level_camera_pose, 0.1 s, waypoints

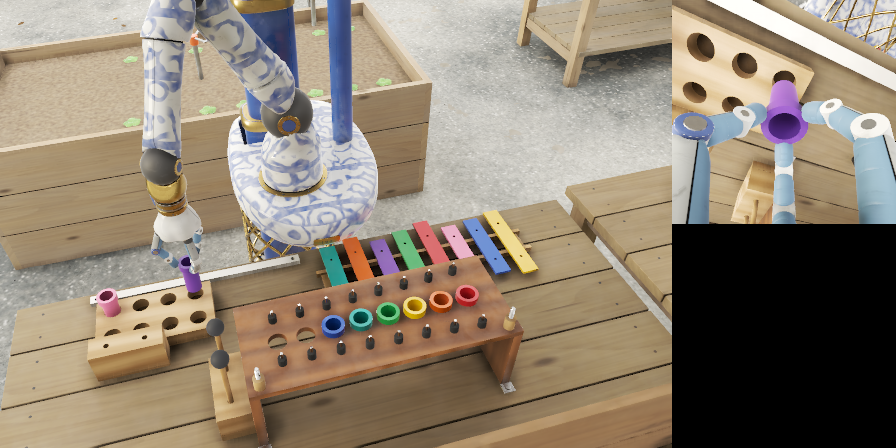R -340 900 889, -1 100 0, 99 1 14, 36, tips 0 -26 146, 23 13 146, -22 13 146. Base. Camera 1040, -2 67 74, 100 3 0
R415725472499600500599501514036t500500500i500500500m500500500 B500500500

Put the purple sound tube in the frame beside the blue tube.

R427707463500600500599500514021t500515494i480489490m519489491
